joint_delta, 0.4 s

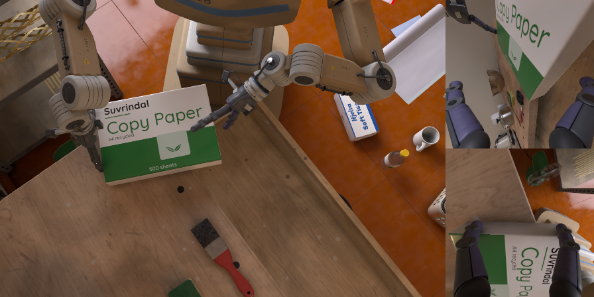R joints 128 8 -134 51 -82 45 -75, 528 -271 201, 1 -3 -100, -94 -33 0, 126, tips 0 -75 146, 0 75 147. L joints 80 28 -57 125 -66 -39 118, 473 13 239, 61 -65 -45, -32 31 -89, 126, tips 0 102 126, 0 -102 129. Torso joints 285. Camera 771 95 1323, -23 -3 -97, -14 99 0

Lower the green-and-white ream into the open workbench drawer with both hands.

R499495495494500506499500t500500499i500500500 L498494498494503496495500t500501500i500500500
